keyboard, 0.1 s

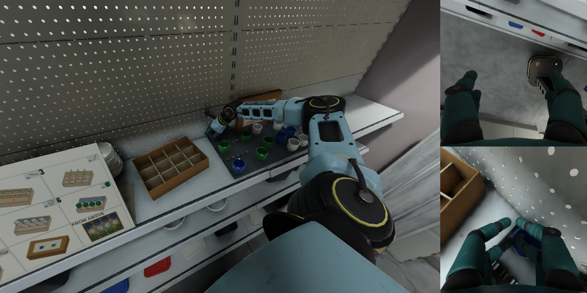R -52 478 610, -49 81 33, 33 -18 93, 6, tips 18 -11 131, 19 11 131, -19 7 129, -19 -7 129. L -520 420 -162, 0 100 0, 74 0 67, 112, tips 19 66 131, 19 -66 131, -19 -66 131, -19 66 131. Base. Head -42 43. Camera 544, 0 69 73, 100 0 0

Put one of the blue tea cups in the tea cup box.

R> r8
